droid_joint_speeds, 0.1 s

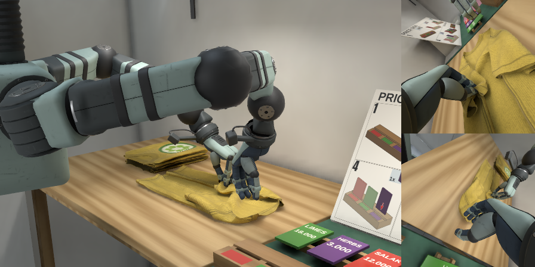R joints 106 41 75 97 64 -24 -120, 471 -155 84, 1 -24 -97, -4 97 -24, 34, tips 13 16 104, 18 63 105, 3 63 105, -10 63 102. L joints 99 39 66 97 29 -4 -88, 533 81 32, 4 -6 -100, -51 86 -7, 0, tips 13 -33 105, 19 -41 105, 3 -40 106, -11 -38 102. Torso joints 672. Base. Camera -22 -1080 465, 38 90 -23, 91 -40 -5

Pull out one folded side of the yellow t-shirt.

[0.00, 0.00, 0.00, 0.00, 0.00, 0.00, 0.00, 0.58, 0.000, 0.000, 0.000, 0.000, 0.000, 0.000, 0.000, 0.000, 0.000, 0.000, 0.000, 0.000, 0.08, -0.04, 0.05, 0.05, 0.11, 0.11, 0.24, 1.00, 0.000, 0.000, 0.000, 0.000, 0.000, 0.000, 0.000, 0.000, 0.000, 0.000, 0.000, 0.000, 0.000, 0.000, 0.000, 0.00]
